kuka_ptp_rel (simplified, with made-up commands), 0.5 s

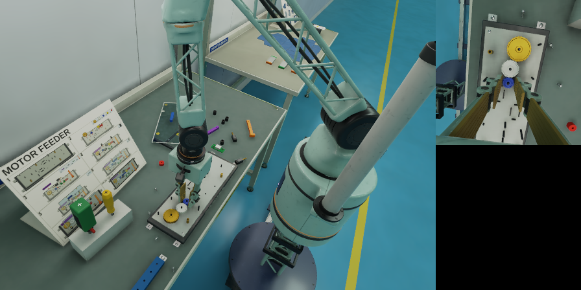R joints -36 46 141 0 -8 -54, 419 287 853, 0 0 -100, 100 1 0, 31. Torso joints 219. Base. Camera 119 810 1705, 28 -68 -68, -86 -49 13

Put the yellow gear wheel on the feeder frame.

PTP_REL {A1 0.11, A2 -2.89, A3 0.33, A4 -0.19, A5 2.54, A6 0.08}
GRIP(31.6)
